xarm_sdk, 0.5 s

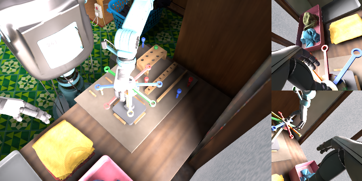R 448 -282 353, 26 22 -94, 72 61 34, 96, tips 15 -12 123, 21 106 124, 4 106 125. L 524 39 287, -18 23 -96, -59 76 29, 47, tips 11 -18 124, 21 -79 125, 4 -79 125. Base. Camera 878 -238 991, -37 37 -85, 68 73 2
right.set_servo_cartesian([447.8, -282.4, 352.7, 160.1, 0.1, 130.1])
right.set_gripper_position(850)
right.move_thumb(15.0, -12.0, 123.1)
right.move_index(21.2, 105.6, 124.2)
right.move_middle(4.1, 106.3, 125.3)
left.set_servo_cartesian([523.9, 38.8, 286.7, 163.0, 0.3, -142.2])
left.set_gripper_position(412)
left.move_thumb(10.9, -17.6, 124.0)
left.move_index(21.2, -79.3, 125.3)
left.move_middle(3.9, -79.1, 125.0)
base.move(0.0, 0.0, 0.0)

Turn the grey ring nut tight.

right.set_servo_cartesian([447.4, -282.5, 353.1, 160.1, 0.1, 130.1])
right.move_middle(4.0, 106.3, 125.3)
left.set_servo_cartesian([526.0, 75.3, 285.9, 162.9, 0.2, -142.0])
left.set_gripper_position(451)
left.move_thumb(17.2, -13.9, 123.9)
left.move_index(21.1, -79.5, 125.3)
left.move_middle(3.8, -79.3, 124.9)
base.move(-0.1, 0.0, 0.0)
